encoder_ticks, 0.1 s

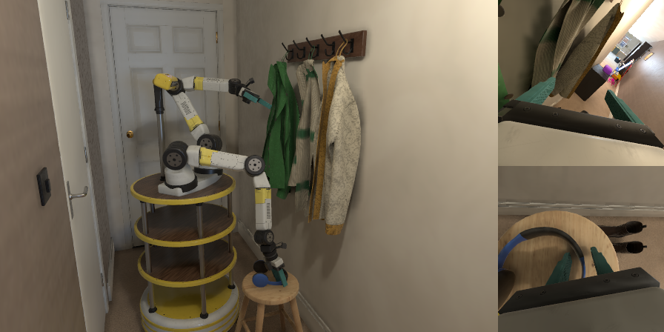R joints -25 97 -32 87 134 30 20, 619 -68 474, 31 14 -94, 81 -55 19, 44. L joints 11 -42 -15 133 51 48 121, 392 205 1334, 85 -41 -32, -30 -89 33, 110. Camera 1146 -1518 1476, -42 87 -25, 90 43 -1
1766,3149,1688,3033,3568,2384,2275,44,2174,1566,1874,3558,2624,2597,3424,110

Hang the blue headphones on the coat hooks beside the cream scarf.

1765,3149,1688,3034,3567,2384,2275,4,2174,1566,1874,3558,2624,2597,3424,110
